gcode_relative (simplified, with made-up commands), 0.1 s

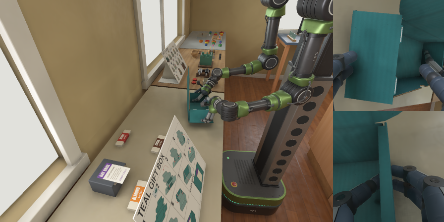R 497 -114 876, 69 2 -72, 4 -100 1, 3, tips 0 -11 144, 12 10 145, -12 9 145. L 446 141 950, 39 -54 -75, 6 -80 60, 94, tips 0 55 145, 12 -52 147, -12 -60 146. Base. Camera 558 1026 1554, 10 -82 -57, -99 -10 -3

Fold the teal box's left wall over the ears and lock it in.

T1 G91 G1 X0.0 Y0.0 Z0.0 A0.0 B0.0 C0.0 S0.0
T2 G91 G1 X-0.4 Y-3.0 Z3.4 A0.0 B0.0 C0.0 S76.8
T2 M100 (middle) 0.0 1.0 0.0
